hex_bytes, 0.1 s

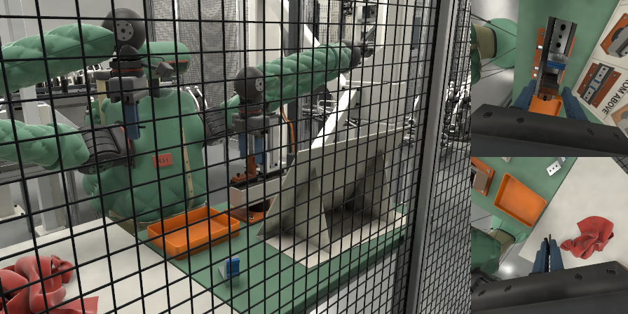R -221 180 827, 0 100 0, -4 0 -100, 4. L 36 312 1083, 0 100 1, 66 0 -75, 50. Camera 1310, -1 28 96, 100 2 0

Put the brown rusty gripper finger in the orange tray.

8027FE7FF800800801FF78018068058008008018A7
